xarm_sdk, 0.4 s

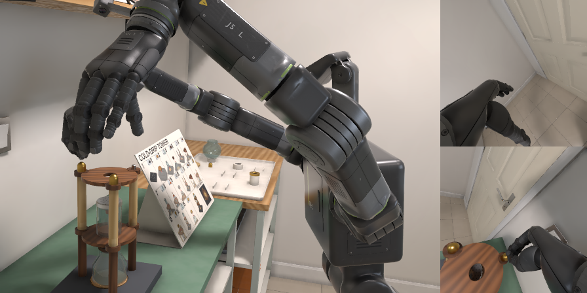R 661 67 330, 4 1 -100, 89 46 4, 0, tips 15 43 123, 24 50 126, 6 52 124, -10 41 61, -22 40 55. L 519 482 467, 0 0 -100, -47 -88 0, 96, tips 15 12 123, 21 -106 124, 4 -106 125, -13 -107 122, -28 -104 102. Base. Camera 407 1069 597, -5 -97 -23, -100 4 6
right.set_servo_cartesian([661.4, 67.2, 329.5, 177.7, 0.4, 117.5])
right.set_gripper_position(0)
right.move_thumb(15.0, 43.2, 123.4)
right.move_index(24.1, 50.1, 125.5)
right.move_middle(6.2, 51.6, 124.2)
right.move_ring(-10.4, 40.8, 61.0)
right.move_little(-21.7, 40.2, 55.3)
left.set_servo_cartesian([519.3, 482.2, 467.0, -179.9, -0.1, -28.2])
left.set_gripper_position(850)
left.move_thumb(15.1, 12.0, 123.1)
left.move_index(21.1, -105.7, 124.2)
left.move_middle(4.0, -106.2, 125.3)
left.move_ring(-12.5, -106.9, 121.5)
left.move_little(-28.1, -104.4, 102.2)
base.move(0.0, 0.0, 0.0)

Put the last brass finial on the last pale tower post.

right.set_servo_cartesian([664.3, 68.5, 334.5, 177.7, 0.4, 117.5])
right.move_thumb(15.7, 40.9, 123.4)
right.move_index(24.6, 57.0, 126.3)
right.move_middle(6.0, 57.4, 124.4)
right.move_ring(-10.2, 41.5, 61.5)
right.move_little(-21.4, 40.5, 56.1)
left.set_servo_cartesian([519.5, 481.8, 466.9, -179.9, -0.1, -28.2])
